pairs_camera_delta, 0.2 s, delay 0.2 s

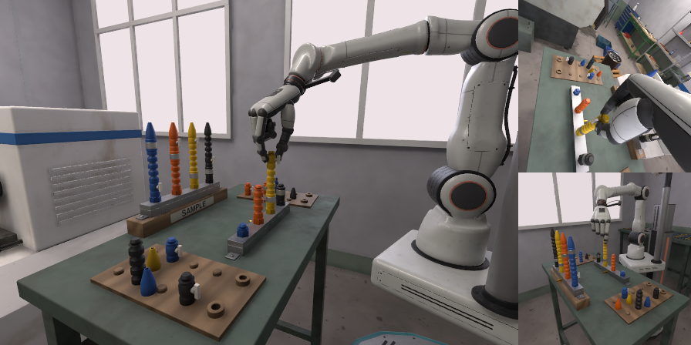R 36 -47 685, -2 98 20, -87 8 -48, 6, tips 20 48 176, 22 87 177, 9 64 89, -14 61 80, -31 59 72. Base. Camera 1108, 1 -98 -20

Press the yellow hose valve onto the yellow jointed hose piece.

position x=+1 y=+7 z=+2 rotation rx=+0.0 ry=+0.1 rz=-0.6 grip=-6 thumb thumb_x=+4 thumb_y=+28 thumb_z=-10 index index_x=+4 index_y=-25 index_z=-9 middle middle_x=+0 middle_y=+0 middle_z=+1 ring ring_x=-1 ring_y=+0 ring_z=+0 little little_x=+1 little_y=+0 little_z=+0 | base forward=+0 left=+0 turn_left=+0.0
